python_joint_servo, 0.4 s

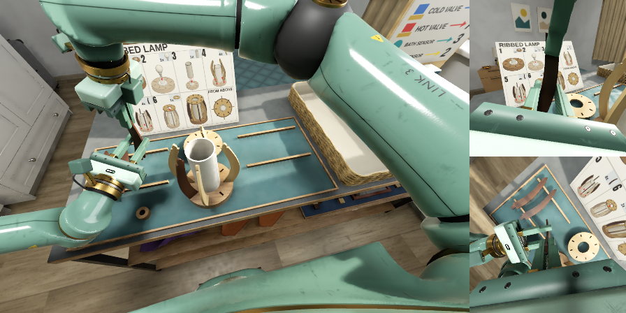R joints 109 -8 -89 67 123 -94 39, 503 152 243, 11 23 -97, 91 -42 1, 5. L joints 84 58 -119 128 -33 -71 125, 509 161 171, 91 -42 0, -41 -88 -26, 27. Torso joints 279. Base. Camera 161 -16 523, 56 -13 -82, -23 -97 0
right.servo_j([1.898, -0.148, -1.552, 1.173, 2.154, -1.648, 0.686])
right.gripper.move(0.005)
left.servo_j([1.466, 1.011, -2.083, 2.237, -0.580, -1.236, 2.187])
left.gripper.move(0.027)
torso.move(0.279)
base.move(0.000, 0.000, 0.000)

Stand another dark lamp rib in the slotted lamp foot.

right.servo_j([1.898, -0.148, -1.551, 1.173, 2.155, -1.648, 0.688])
right.gripper.move(0.000)
left.servo_j([1.465, 1.015, -2.084, 2.240, -0.583, -1.236, 2.187])
left.gripper.move(0.046)
